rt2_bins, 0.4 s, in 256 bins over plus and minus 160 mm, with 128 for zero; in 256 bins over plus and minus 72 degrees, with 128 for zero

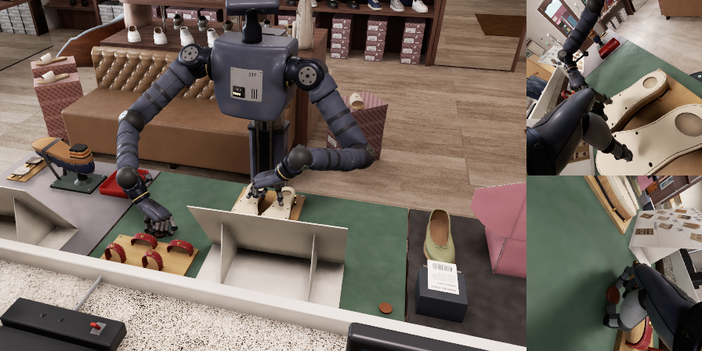R 589 -131 -1, 29 3 -96, -9 100 1, 18, tips 17 23 107, 17 68 108, 6 44 64, -10 41 57, -21 40 52. L 399 167 92, 1 -9 -100, -7 99 -9, 69, tips 15 12 123, 15 -102 125, 6 -44 74, -10 -40 66, -22 -39 59. Camera 1548 599 988, -78 -30 -55, -34 94 -1

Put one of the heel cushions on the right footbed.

0 128 128 133 128 128 128 247 128 128 128 128 128 128 128 129 127 127 129 127 128 129 128 129 133 128 128 128 129 100 128 119 129 128 136 129 128 128 128 128 128 128 128 128 128
